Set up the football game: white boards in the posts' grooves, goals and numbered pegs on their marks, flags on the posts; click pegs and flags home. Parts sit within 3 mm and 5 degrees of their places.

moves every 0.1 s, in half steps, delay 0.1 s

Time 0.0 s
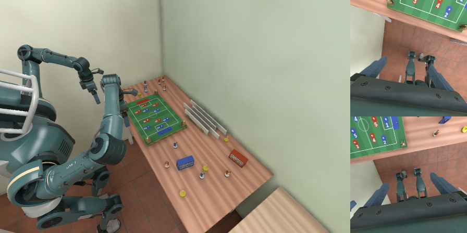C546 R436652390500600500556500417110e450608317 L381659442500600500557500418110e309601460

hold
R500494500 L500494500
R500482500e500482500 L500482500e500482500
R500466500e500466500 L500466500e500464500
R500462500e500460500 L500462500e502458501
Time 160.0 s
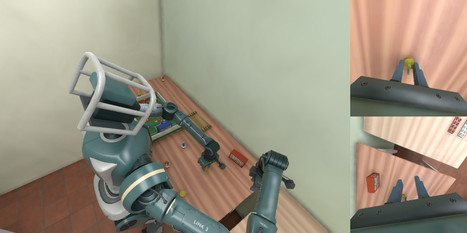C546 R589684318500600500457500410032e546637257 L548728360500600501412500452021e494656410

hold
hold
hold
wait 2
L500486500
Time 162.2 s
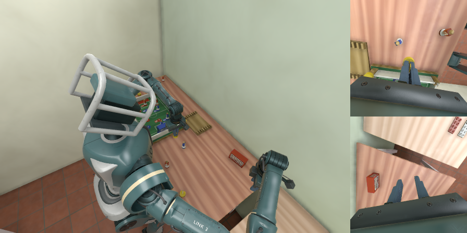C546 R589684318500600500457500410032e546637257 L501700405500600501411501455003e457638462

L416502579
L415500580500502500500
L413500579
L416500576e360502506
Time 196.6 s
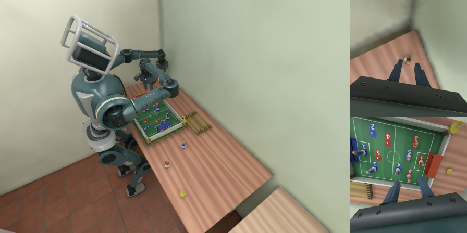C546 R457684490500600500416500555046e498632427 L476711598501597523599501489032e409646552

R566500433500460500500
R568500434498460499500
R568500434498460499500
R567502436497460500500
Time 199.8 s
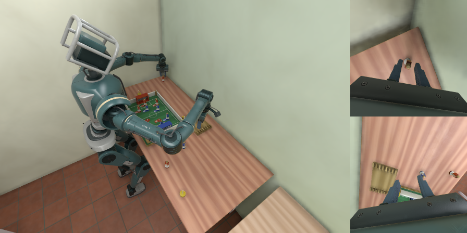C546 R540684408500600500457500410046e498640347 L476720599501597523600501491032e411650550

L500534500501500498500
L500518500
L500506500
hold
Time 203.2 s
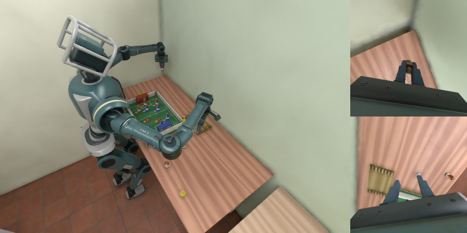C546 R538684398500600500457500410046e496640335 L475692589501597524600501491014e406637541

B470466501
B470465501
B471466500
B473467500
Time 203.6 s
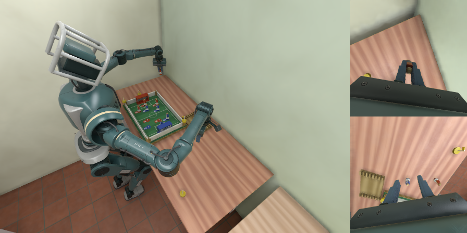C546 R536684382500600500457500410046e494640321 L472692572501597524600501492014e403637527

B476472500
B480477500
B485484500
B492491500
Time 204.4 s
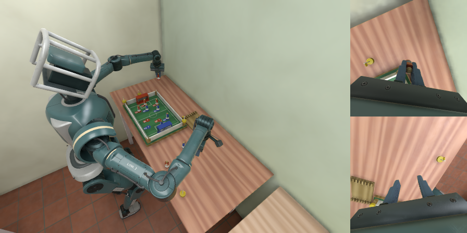C546 R533684363500600500457500410046e491640302 L470692554501597524600501492014e400637508

hold
hold
hold
L500496487500498500500
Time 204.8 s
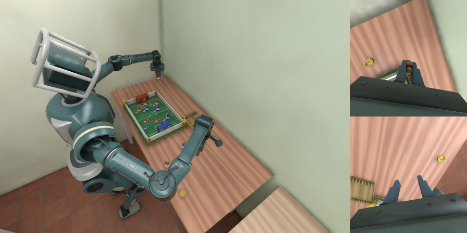C546 R533684363500600500457500410046e491640302 L470692554501597524600501492014e400637508

L502494470500494500500
L503494440500488500500
L505498410500484500500
L504500392500480500500
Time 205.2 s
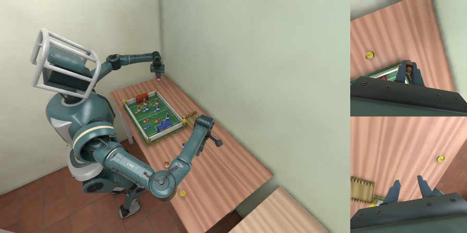C546 R533684363500600500457500410046e491640302 L470691545500597525600501497014e398636509

L505500385500478500500e496490502
L505500385499478502500e507486495
L506500383497478500500
L506502383497478500500
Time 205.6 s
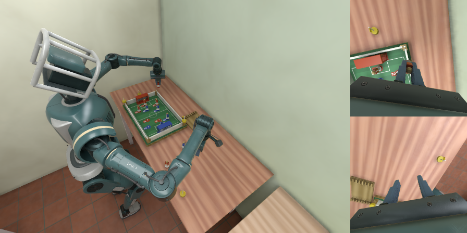C546 R533684363500600500457500410046e491640302 L470691521496597525599501512014e396634509

L508500381499478502500
L505500385499478502500
L506500383500478500500
L505502385500476500500e543494473
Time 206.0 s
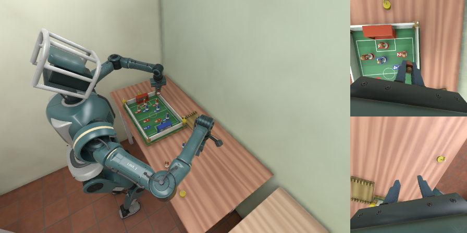C546 R533684363500600500457500410046e491640302 L471691497493597524596500528014e402634507

L507506386500478500500
L506514390500478500500
L504530392500480500500
L504548404500482500500
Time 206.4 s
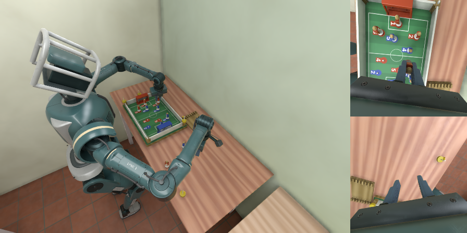C546 R533684363500600500457500410046e491640302 L472693474489597523590500543014e411634500

L504566417500484500500
L502582444500488500500e533538470
L501588467500492500500
L502572486
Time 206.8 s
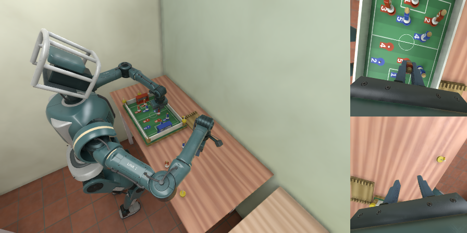C546 R533684363500600500457500410046e491640302 L473707459487596523586500552014e420641493

L499548494
L499524502
hold
hold
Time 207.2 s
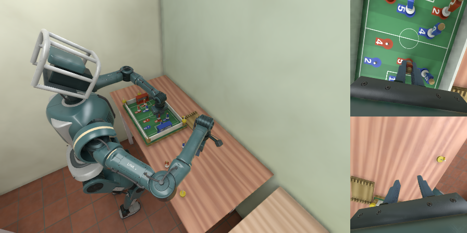C546 R533684363500600500457500410046e491640302 L473716457487597522585500552014e421647491

hold
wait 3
L503504500
L503508500498500499500
L500512500
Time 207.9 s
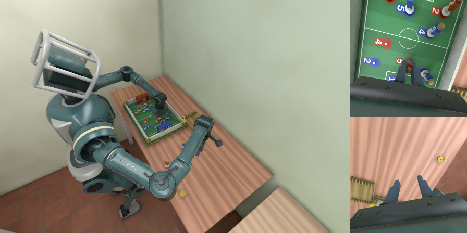C546 R533684363500600500457500410046e491640302 L473717457487597522585500552014e421647491

L500514500
L500518500
L500524500
L499532502
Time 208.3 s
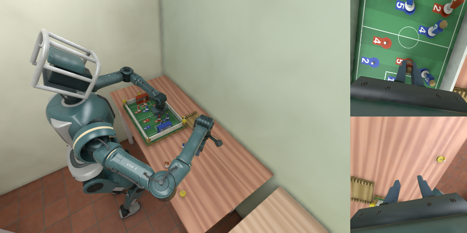C546 R533684363500600500457500410046e491640302 L473718457487597522585500552014e421648491

L499536502
L499532502
hold
hold
L499524502
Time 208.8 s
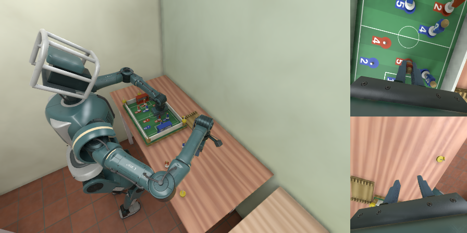C546 R533684363500600500457500410046e491640302 L473719457487597522585499552014e422649491

L499516502
L499506502
L499498502
hold
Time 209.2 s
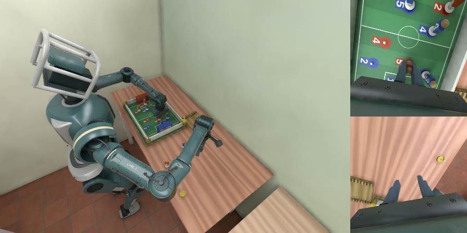C546 R533684363500600500457500410046e491641302 L473719457487597522585499552014e421649491

hold
hold
hold
L499498502502500501511
hold
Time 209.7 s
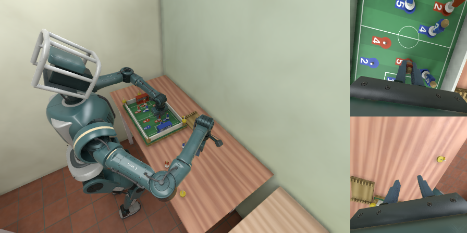C546 R533684363500600500457500410046e491640302 L473719457487597521585500552014e421649491

hold
hold
L501500498
hold
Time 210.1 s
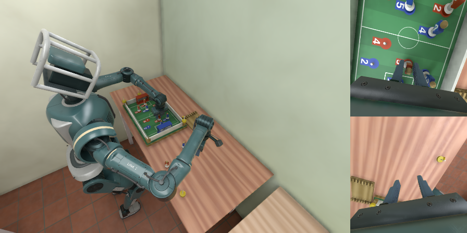C546 R533684363500600500457500410046e491640302 L473719458487597522585500552025e421649491

hold
hold
L500486500e497486503
L499466502e499474504
L495438509
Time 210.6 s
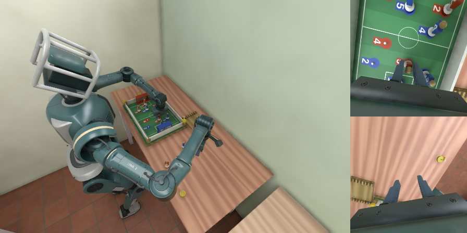C546 R533684363500600500457500410046e491640302 L473717458487597522585500552025e421648491

L489422519497500500500
L475424542496502499500
L461444566494504498500
L449468583494504498500
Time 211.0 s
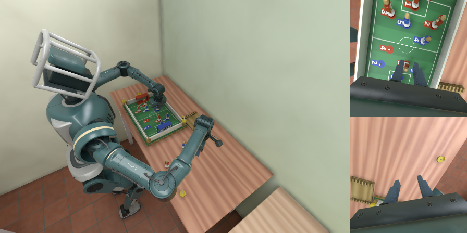C546 R533684363500600500457500410046e491641302 L469703464488597520586500551025e417641496

L446488590493504496500e410490561
L444500592493504496500e410494552
L443502593493504496500e403500547
L443502593493504496500e403502539
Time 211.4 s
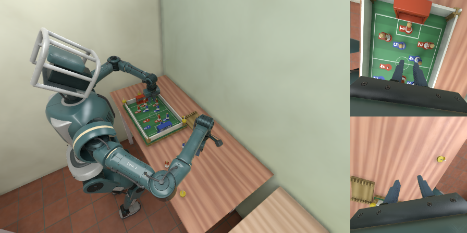C546 R533684363500600500457500410046e491640302 L458700483491598516587500549025e399638508

L446500593494504495500
L444500592494504498500
L446498593494504498500
L445500595493504496500
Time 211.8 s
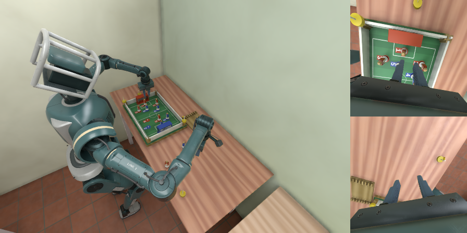C546 R533684363500600500457500410046e491640302 L447700502494599511589501546025e379639515

L446502590493504496500
L444504592493504496500e432496501
L446506590494504498500e443498500
L447510591495504496500e450504497
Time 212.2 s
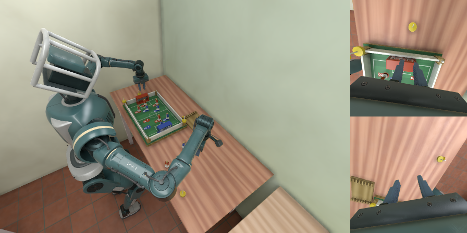C546 R533684363500600500457500410046e491640302 L436700522497600505590501543025e363640517

L450520586494506498500e461508496
L453538575494504498500
L463550560497502497500
L478550536498502499500
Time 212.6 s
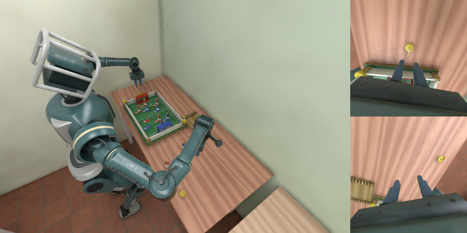C546 R533684363500600500457500410046e491640302 L426706539499600500591501541025e355641516

L493538515
L500522503
hold
hold
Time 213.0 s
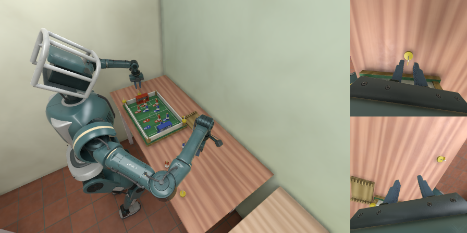C546 R533684363500600500457500410046e491640302 L424713542499600500592501540025e354643516

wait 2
L501510498
L501522498500498500500
L500536497
L500542500
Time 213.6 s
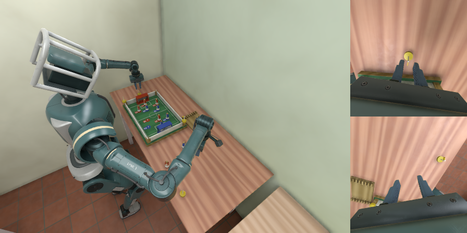C546 R533684363500600500457500410046e491640302 L424715542499600500592501540025e355644516

L500546500
L500546500
L500538500
L499528502
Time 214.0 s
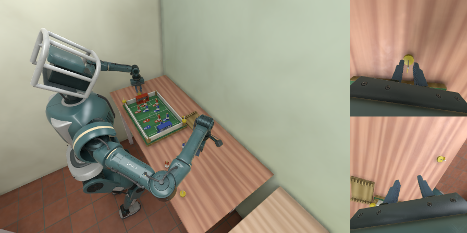C546 R533684363500600500457500410046e491640302 L425724541499600500591501541025e357647516

L499516502
hold
L500500500
L500498500500500500475
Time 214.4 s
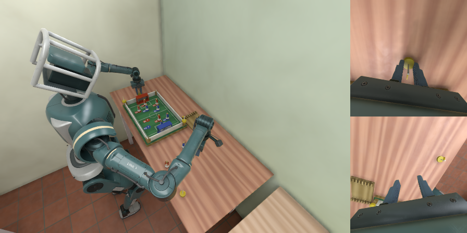C546 R533684363500600500457500410046e491640302 L424728542499600500591501540025e358648516

hold
hold
hold
hold
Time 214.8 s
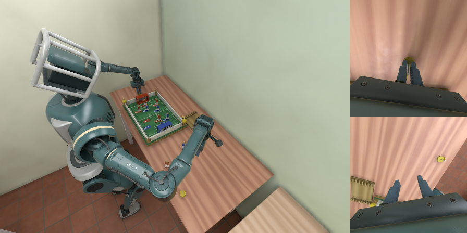C546 R533684363500600500457500410046e491640302 L424728542499600500591501540006e357648516

hold
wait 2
L500486500
L503470500
L508442499
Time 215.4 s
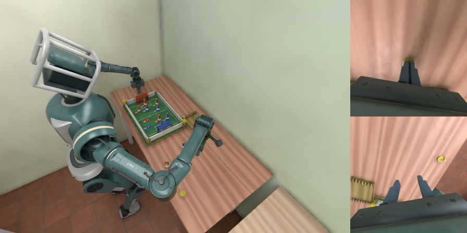C546 R533684363500600500457500410046e491640302 L424727542499600500591501540003e357648516

L517422496e499474502
L536410494e516470503
L555420491e539474504
L578440487
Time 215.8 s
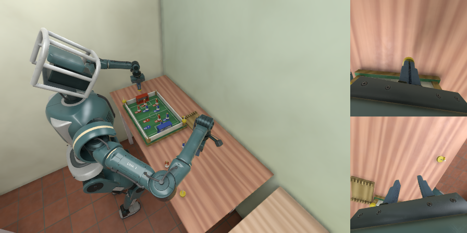C546 R533684363500600500457500410046e491640302 L428713541499600500591500541003e358643516

L595460486
L601484485
L604496485
L598508485
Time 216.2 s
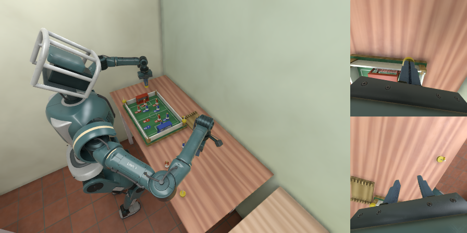C546 R533684363500600500457500410046e491640302 L446703538499600500591501540003e374641516

L588514488501502498500
L556522492
L524526496
L504518501
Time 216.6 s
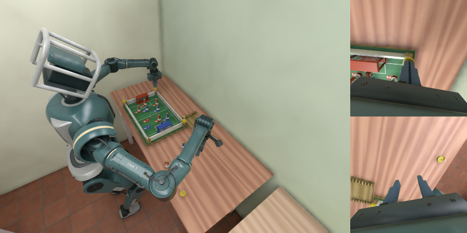C546 R533684363500600500457500410046e491640302 L463706535499600500592501540003e392644511

hold
hold
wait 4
L499504502
L499508502
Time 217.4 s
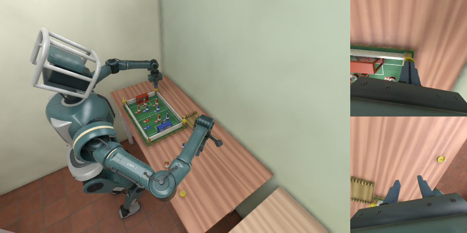C546 R533684363500600500457500410046e491640302 L464708535499600500592501540003e393645511

L499510502
L500510500
L500510500
L500510500e503498500
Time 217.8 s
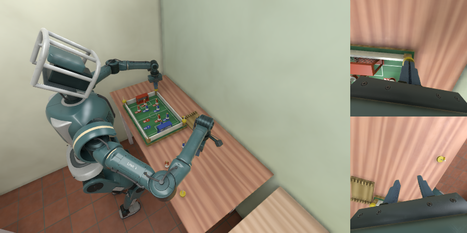C546 R533684363500600500457500410046e491640302 L464710535499600500592501540003e393646511

hold
hold
hold
hold
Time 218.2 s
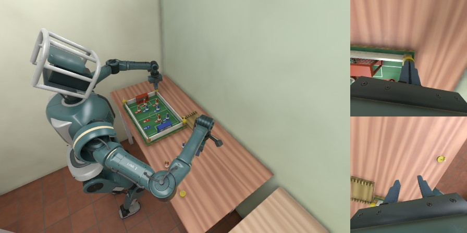C546 R533684363500600500457500410046e491640302 L464711535499600500592501540003e393645511

L500510500
L500522500
L500530500
L499538502
L499540502
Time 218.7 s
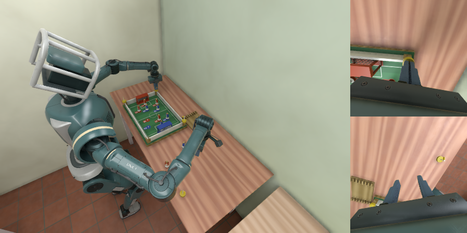C546 R533684362500600500457500410046e491640302 L464712535500600500592500540003e393646511

hold
hold
L499528502
L499518502
L499508502
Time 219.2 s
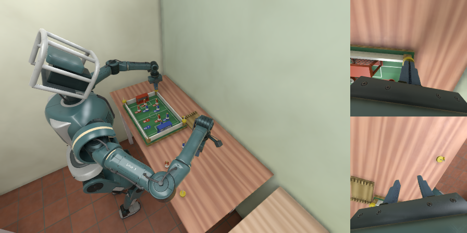C546 R533684362500600500457500410046e491640302 L464712535500600500592500540003e394646511

L500498500
hold
L500496500
hold
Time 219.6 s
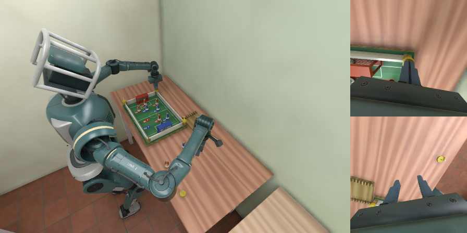C546 R533684363500600500457500410046e491640302 L464712535499600500592501540003e393646511

hold
L500496500500500500522
hold
hold
hold
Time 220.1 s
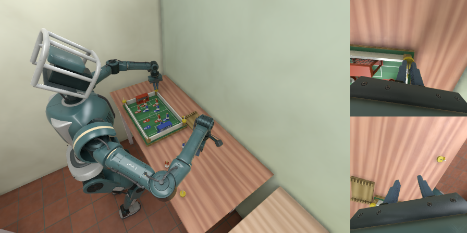C546 R533684363500600500457500410046e491640302 L464711535500600500592500540016e393646511

hold
hold
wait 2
R493500486500500500477 L500486500
R483500467 L498464499
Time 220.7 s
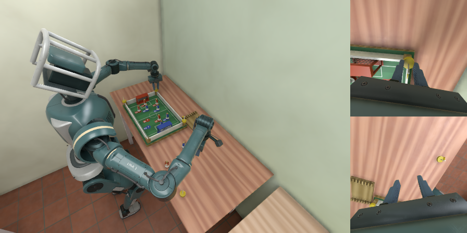C546 R533684363500600500457500410045e491640302 L464711535499600500592501540025e393646511

R469500440 L493430499
R457500420 L484410494e475454508
R450502407 L466400490
R446508403499502502500 L446408486
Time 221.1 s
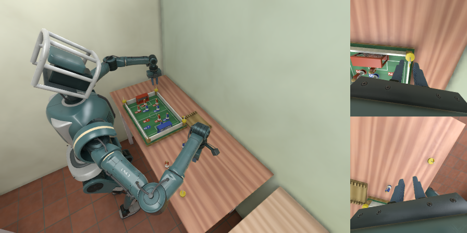C546 R526684350500600500457500410023e484640292 L462696535500600500592500540025e390640512

R449524405 L420432483
R454544418 L401462478
R466570435 L394484477
R474586453 L400496477497500500500
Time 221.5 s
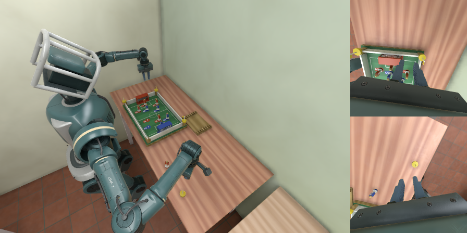C546 R516691331499600500456499410023e467641277 L444684531500600501592500540025e373634516

R485596472 L423502480e419500497
R492592485 L448502488
R498574493 L475502495
R500550497
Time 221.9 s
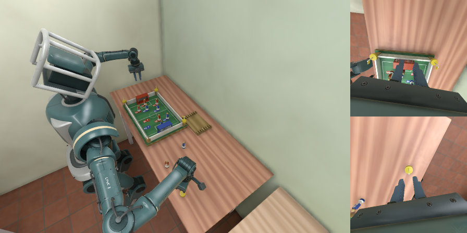C546 R513710325499600499457499410023e461639273 L430683528500600500592500540025e355635516

R500524500
L500500500500500500500
hold
hold
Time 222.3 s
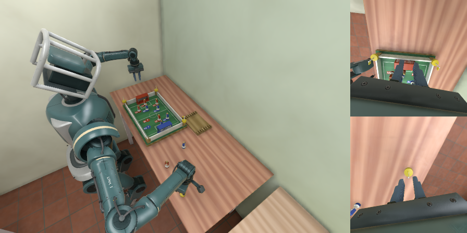C546 R513714325499600499457499410023e462640274 L429684528500600500592500540025e354635516

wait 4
R502500501
hold
hold
hold
R500506500500506500500
